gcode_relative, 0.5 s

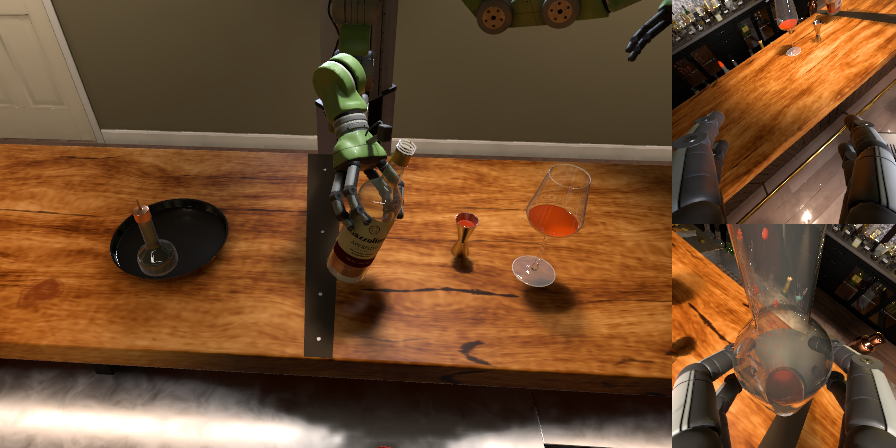R 571 -602 1266, 71 -31 -63, -12 -94 32, 57, tips 19 -38 146, 18 34 146, -18 41 146, -18 -41 147. L 673 223 1345, 27 -75 -60, -95 -12 -28, 126, tips 18 74 147, 18 -74 147, -18 -74 147, -18 74 147. Camera 1018 -1071 1851, -56 48 -68, 66 75 -1

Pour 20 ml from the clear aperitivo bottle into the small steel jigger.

T1 G91 G1 X-3.9 Y33.6 Z-17.0 A-13.9 B12.8 C5.2 S41.9
